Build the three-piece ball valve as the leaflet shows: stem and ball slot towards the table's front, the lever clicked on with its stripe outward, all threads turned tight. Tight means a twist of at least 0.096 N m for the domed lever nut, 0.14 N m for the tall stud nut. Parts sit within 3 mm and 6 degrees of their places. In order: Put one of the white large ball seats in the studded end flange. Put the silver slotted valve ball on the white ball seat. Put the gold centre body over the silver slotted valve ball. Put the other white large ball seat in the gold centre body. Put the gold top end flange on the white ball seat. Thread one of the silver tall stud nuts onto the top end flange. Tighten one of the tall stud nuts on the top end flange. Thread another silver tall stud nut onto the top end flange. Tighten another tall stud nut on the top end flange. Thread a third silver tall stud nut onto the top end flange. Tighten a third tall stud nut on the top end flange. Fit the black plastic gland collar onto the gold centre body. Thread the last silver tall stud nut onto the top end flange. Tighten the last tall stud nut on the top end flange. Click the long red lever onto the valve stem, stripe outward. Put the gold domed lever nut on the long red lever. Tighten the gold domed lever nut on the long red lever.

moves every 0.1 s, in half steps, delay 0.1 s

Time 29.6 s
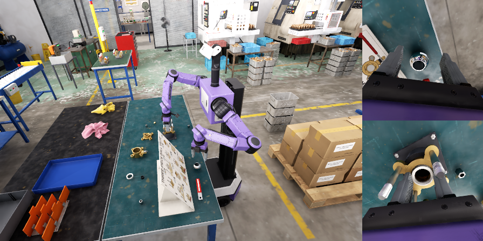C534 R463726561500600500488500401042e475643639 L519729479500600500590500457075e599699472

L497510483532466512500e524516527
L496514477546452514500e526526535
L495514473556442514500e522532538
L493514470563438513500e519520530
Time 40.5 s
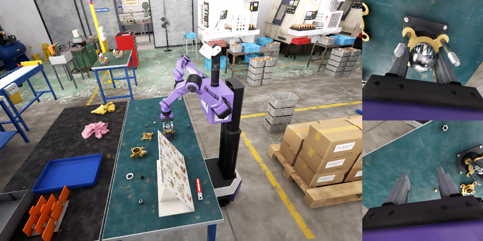C534 R490684613500600500492500400055e503629696 L463723561501600493599500513051e514614528

L500502498
hold
hold
hold
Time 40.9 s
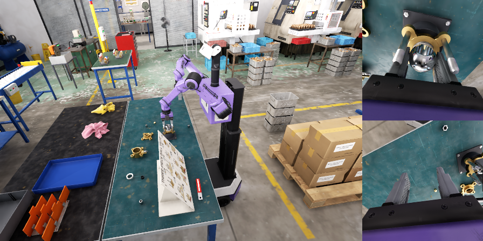C534 R490684613500600500492500400055e503629696 L463723560502599485599500513051e514614532

hold
L502500500
hold
L502500500500500500511
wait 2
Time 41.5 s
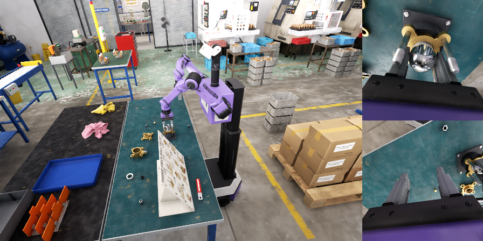C534 R490684613500600500492500400055e503629696 L463723560502599485599500513062e514614532

hold
L500498500
L500486498
L500468500
L500436500e524478482
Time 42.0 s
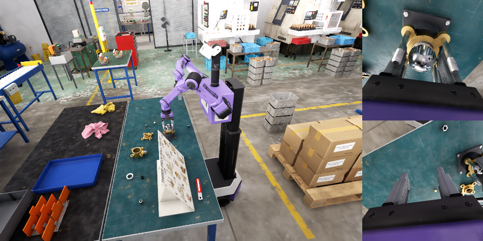C534 R490684613500600500492500400055e503629696 L463722560502599485599500513062e515613532

L500410500e535470476
L500392498e542466471
L502390490500504498500e544468469
L503414460501522496500e538476446
